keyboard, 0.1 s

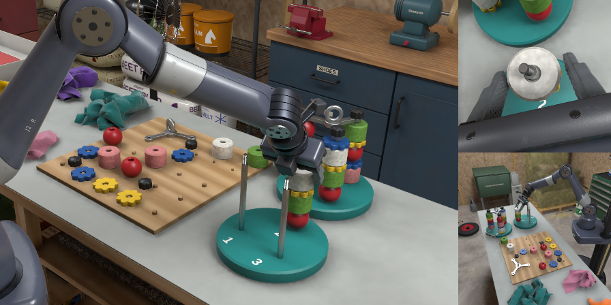R 165 564 1025, 29 80 53, 88 0 -48, 66. Base. Camera 719, 2 45 89, 100 -4 0

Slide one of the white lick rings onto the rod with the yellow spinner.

> z5
